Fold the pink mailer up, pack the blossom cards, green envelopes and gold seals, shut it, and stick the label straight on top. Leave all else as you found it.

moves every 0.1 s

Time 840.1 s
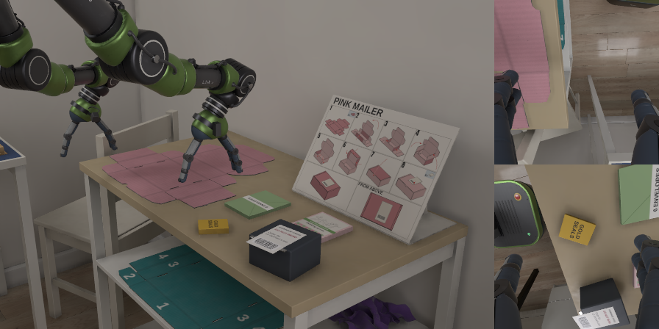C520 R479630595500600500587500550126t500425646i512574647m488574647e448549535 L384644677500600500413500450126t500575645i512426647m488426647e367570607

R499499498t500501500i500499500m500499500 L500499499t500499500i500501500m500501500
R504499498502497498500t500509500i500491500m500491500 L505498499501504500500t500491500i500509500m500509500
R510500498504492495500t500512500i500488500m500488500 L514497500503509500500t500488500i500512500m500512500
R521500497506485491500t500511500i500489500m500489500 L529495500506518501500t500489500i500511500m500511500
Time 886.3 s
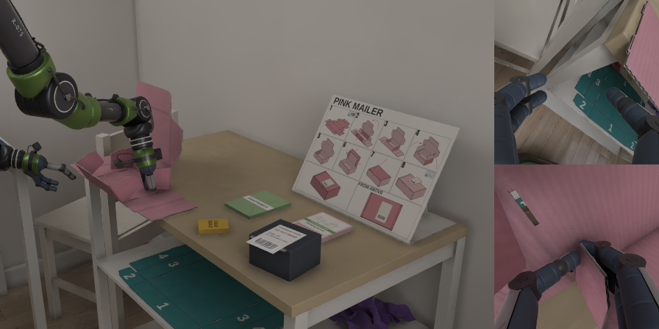C520 R433664651504592539468464588000t500497641i512510646m488509647e394577570 L353680702561567543579450465070t500544645i512457646m488457646e303586628

L515481513496504496500
L510472510494506493500
L507466506493507492500
L508464499490507492500
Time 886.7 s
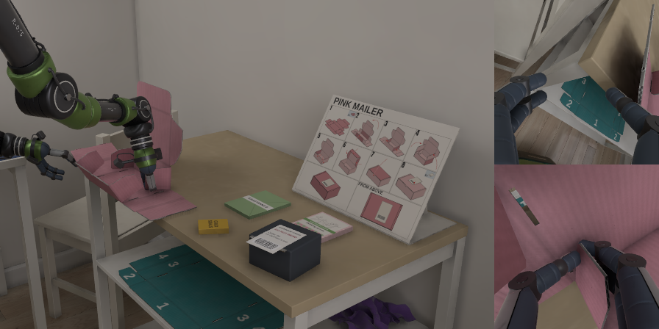C520 R433664651504592539468464588000t500497641i512510646m488509647e394577570 L357669705569564534572441463069t500544645i512457646m488457646e303586630

L512466492488506494500
L514467488486505495500
L516468487485505495500t500501500
L516472482484503496500
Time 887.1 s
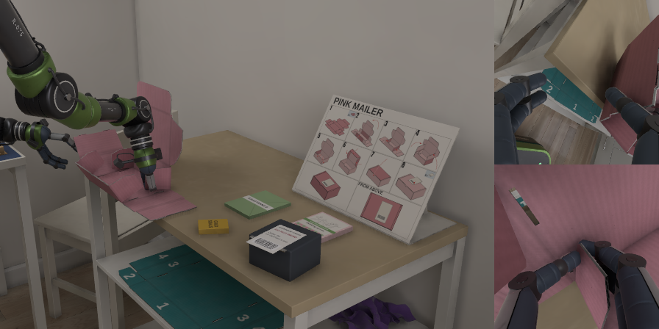C520 R433664651504592539468464588000t500497641i512510646m488509647e394577570 L361657700575563518566431469069t500543645i512457646m488457646e303587625

L517477478482502498500
L518481473481501499500t500502500
L518482472481501499500
L517485471480499499500
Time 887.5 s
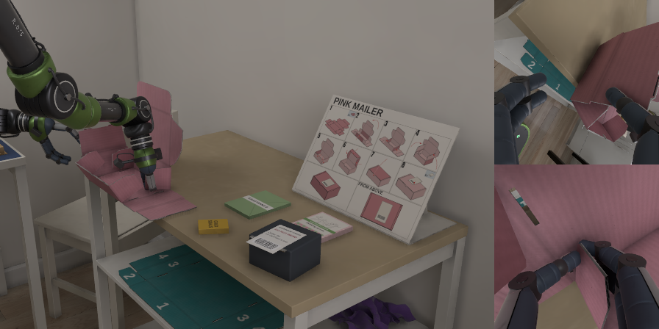C520 R433664651504592539468464588000t500497641i512510646m488509647e394577570 L367650690576564502564425485069t500544645i512457646m488457646e303588617

L516488472479496499500
L516492472477492498500
L516495473476489498500
L515497473475488498500
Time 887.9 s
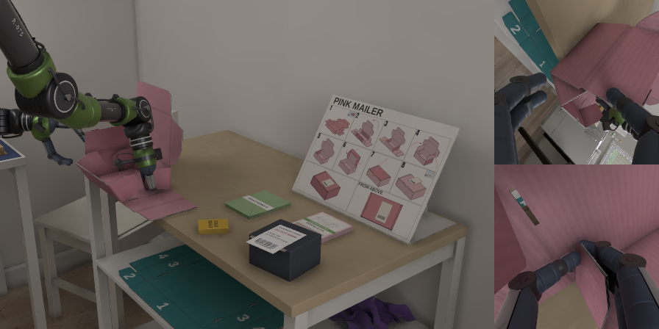C520 R433664651504592539468464588000t500497641i512510646m488509647e394577570 L373646680578562492562423514070t500544645i512457646m488457646e302588608

L516498476477487498500
L522499488487489499500
L528500502499491501500
L529500508511498506500
